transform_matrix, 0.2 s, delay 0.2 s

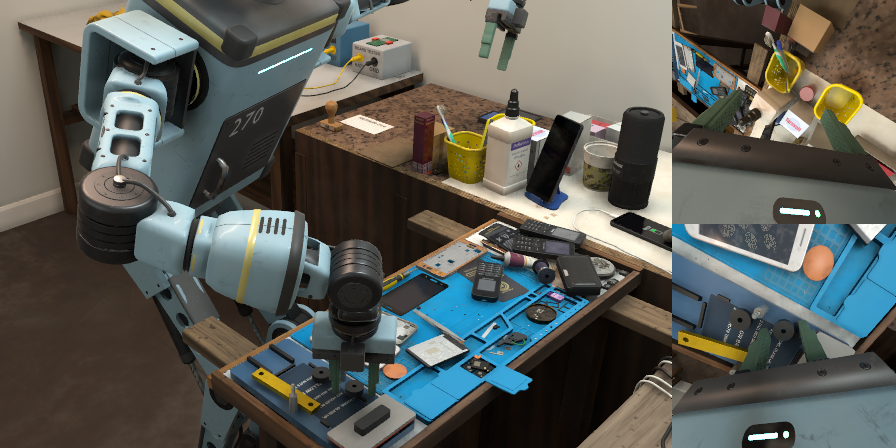R 511 -359 794, -8 16 -98, 91 42 -1, 40. L 368 516 1025, -2 -46 -89, 6 89 -46, 110. Base. Camera 945 -1145 1535, -45 76 -47, 86 51 0
right matrix: -0.413 0.907 -0.082 0.511 0.894 0.421 0.155 -0.359 0.175 -0.009 -0.985 0.794; gripper: 0.040
left matrix: -0.998 0.055 -0.022 0.368 0.059 0.888 -0.457 0.516 -0.006 -0.457 -0.889 1.025; gripper: 0.110
base: 0.000 0.000 0.000

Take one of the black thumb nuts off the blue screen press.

right matrix: -0.413 0.907 -0.082 0.511 0.894 0.421 0.155 -0.358 0.175 -0.009 -0.985 0.790; gripper: 0.037
left matrix: -0.998 0.055 -0.022 0.368 0.059 0.887 -0.457 0.516 -0.006 -0.458 -0.889 1.025
